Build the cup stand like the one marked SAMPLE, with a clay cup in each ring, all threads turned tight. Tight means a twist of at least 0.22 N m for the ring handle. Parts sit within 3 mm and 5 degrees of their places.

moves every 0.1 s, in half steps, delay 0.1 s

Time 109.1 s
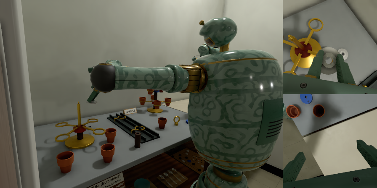C511 R617522548500600500452500588110e683487528 L433548448443582507513500599027e469509374

L509460407e543508422
L505470425e537514442
L503480449498500500500
L501488470
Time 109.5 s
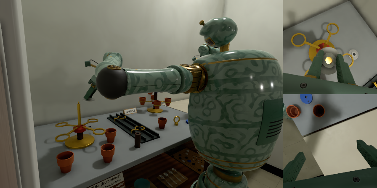C511 R617522548500600500452500588110e683487528 L434541431443582507512499599027e478510358

hold
hold
hold
L490500501
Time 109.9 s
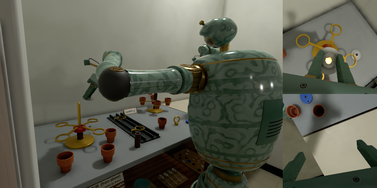C511 R617522548500600500452500588110e683487528 L435540428443582507512500599027e480511356

L478500504
L465500507
L459500508500500498500
L461502508
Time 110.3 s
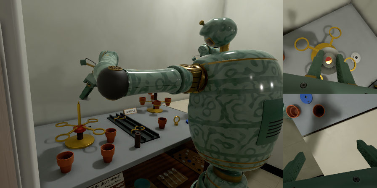C511 R617522548500600500452499588110e683487528 L428540430444583507512500599027e478510358

L470502505
L478504504502500500500
L486508503
L492512501
